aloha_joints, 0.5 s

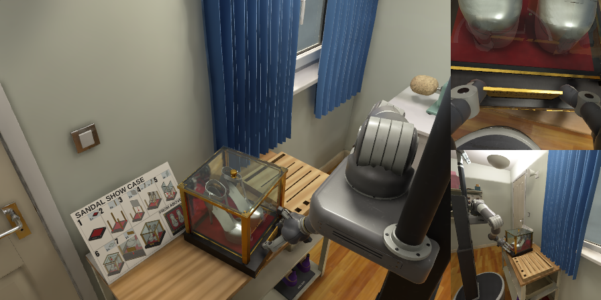R joints 77 104 18 134 -5 -80 37, 367 -37 789, 69 0 -73, 9 -99 9, 85, tips 0 -58 176, 30 100 174, 0 50 178, -30 94 176. Torso joints 963. Base. Camera -90 733 1814, 54 -61 -57, -77 -64 -4
[1.340, 1.806, 0.307, 2.335, -0.089, -1.396, 0.643, 0.56, 0.000, -0.058, 0.176, 0.030, 0.100, 0.174, 0.000, 0.050, 0.178, -0.030, 0.094, 0.176, 0.963, 0.000, 0.000, 0.000]

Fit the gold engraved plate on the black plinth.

[1.338, 1.811, 0.301, 2.318, -0.102, -1.385, 0.650, 0.46, 0.000, -0.047, 0.175, 0.030, 0.100, 0.174, 0.000, 0.034, 0.176, -0.030, 0.095, 0.176, 0.963, 0.000, 0.000, 0.000]
